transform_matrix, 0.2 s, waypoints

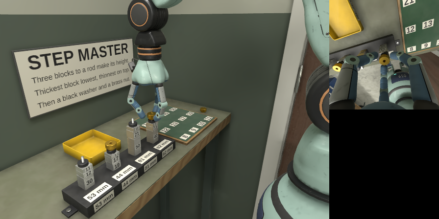R 376 34 106, 0 0 -100, -73 -68 0, 32, tips 0 -24 147, 20 12 147, -21 12 147. Base. Camera 12 482 354, 54 -75 -38, -82 -58 -1
matrix: 0.683 -0.730 -0.003 0.376 -0.730 -0.683 0.004 0.034 -0.004 -0.001 -1.000 0.106; gripper: 0.032; thumb: 0.000 -0.024 0.147; index: 0.020 0.012 0.147; middle: -0.021 0.012 0.147
base: 0.000 0.000 0.000

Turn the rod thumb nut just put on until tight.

matrix: 0.949 -0.316 -0.004 0.377 -0.316 -0.949 0.002 0.034 -0.004 -0.001 -1.000 0.106; gripper: 0.033; thumb: 0.000 -0.025 0.147; index: 0.021 0.013 0.147; middle: -0.021 0.012 0.146
